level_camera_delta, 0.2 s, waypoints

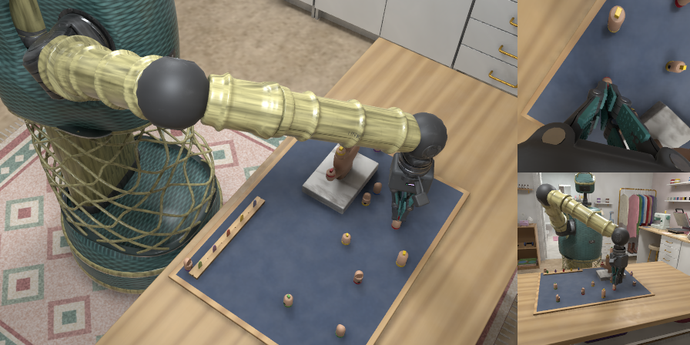R 310 1112 776, 0 100 -1, -98 0 20, 3. Camera 1168, 0 79 62, 100 -1 0

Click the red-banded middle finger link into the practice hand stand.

R500494500500500500497
